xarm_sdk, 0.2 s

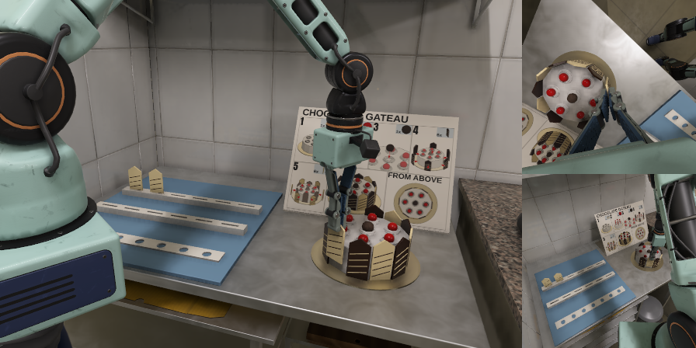R 532 -43 919, 3 0 -100, -100 6 -3, 3. Base. Camera -16 -477 1251, 60 73 -33, 78 -63 2
arm.set_servo_cartesian([531.9, -43.0, 919.1, -178.5, 0.1, -93.3])
arm.set_gripper_position(16)
base.move(0.0, 0.0, 0.0)

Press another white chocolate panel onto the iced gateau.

arm.set_servo_cartesian([535.3, -42.6, 898.3, -178.2, 0.1, -93.2])
arm.set_gripper_position(0)
base.move(-0.1, -0.1, 0.0)
